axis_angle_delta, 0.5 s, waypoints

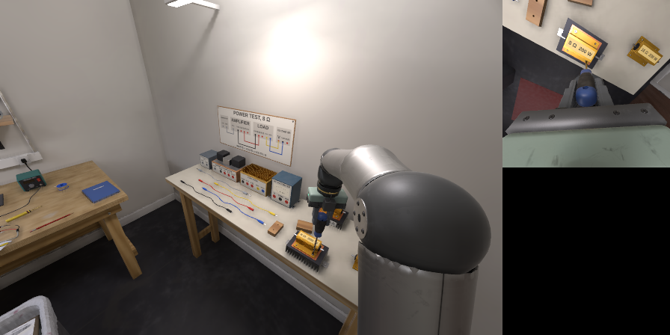R 527 -3 222, -2 0 -100, 4 -100 0, 31. Base. Camera 22 163 684, 87 13 -47, 14 -99 0

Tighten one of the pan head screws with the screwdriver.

position: 0.0 0.1 0.6; rotation: 0.00 0.00 1.00 31.2; gripper: 2.2
base: 0.0 0.0 0.0
